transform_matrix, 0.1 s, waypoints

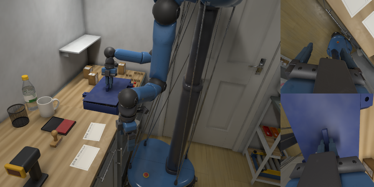R 418 22 959, -4 23 -97, 100 -1 -4, 16. L 160 510 999, 0 0 -100, 56 -83 0, 94. Base. Camera 11 1117 1639, 14 -83 -53, -98 -21 6
right matrix: 0.018 0.999 -0.040 0.418 0.973 -0.009 0.229 0.022 0.228 -0.043 -0.973 0.959; gripper: 0.016
left matrix: 0.826 0.564 -0.003 0.160 0.564 -0.826 -0.001 0.510 -0.003 0.000 -1.000 0.999; gripper: 0.094
base: 0.000 0.000 0.000

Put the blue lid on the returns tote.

right matrix: 0.019 0.999 -0.039 0.421 0.973 -0.009 0.229 0.019 0.229 -0.043 -0.973 0.955; gripper: 0.000
left matrix: 0.826 0.564 -0.002 0.161 0.564 -0.826 -0.001 0.510 -0.003 0.000 -1.000 1.000
